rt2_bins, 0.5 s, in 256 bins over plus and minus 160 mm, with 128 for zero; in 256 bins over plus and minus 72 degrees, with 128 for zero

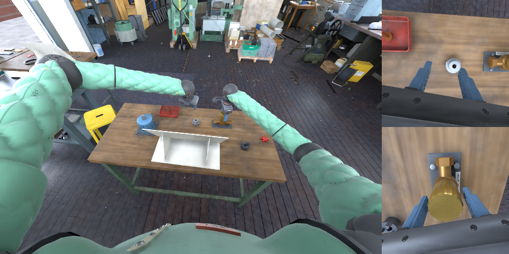R 836 -274 940, -1 0 -100, 100 3 -1, 66. L 858 -37 1014, 34 -12 -93, -34 -94 0, 52. Head -3 49. Camera 146 -6 1636, 65 -3 -76, -5 -100 0

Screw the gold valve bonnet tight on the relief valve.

0 128 128 128 128 127 229 103 128 128 128 128 128 128 134 128 128
